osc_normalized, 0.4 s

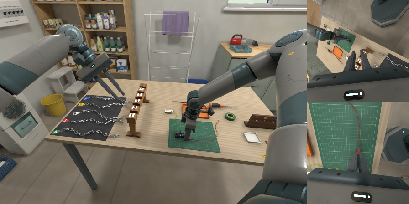R 485 -438 14, 0 0 -100, -75 66 0, 9. L 630 -142 308, -26 -45 -86, -2 89 -46, 20. Camera 133 -43 635, 71 -37 -60, -47 -88 0

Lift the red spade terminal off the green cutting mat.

[0.002, 0.000, 0.237, 0.004, -0.013, 0.021, 1.00, -0.010, 0.008, 0.006, 0.000, 0.000, 0.000, 0.69]
